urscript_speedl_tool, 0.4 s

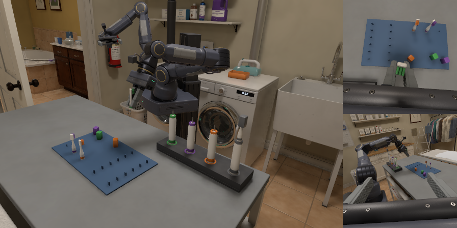R -363 168 1457, 41 7 -91, -91 8 -41, 110. L -140 310 805, -37 84 -40, -73 0 69, 13. Base. Camera 502, 1 40 92, 100 -3 0

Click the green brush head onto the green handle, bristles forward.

speedl(in_tool([0.000, -0.001, 0.000, 0.00, 0.00, 0.00]), a=5) # right
rq_move(0) # right
speedl(in_tool([-0.141, -0.183, -0.132, 0.16, 0.01, -0.24]), a=5) # left
rq_move(255) # left
set_base([0.000, 0.000, 0.000])
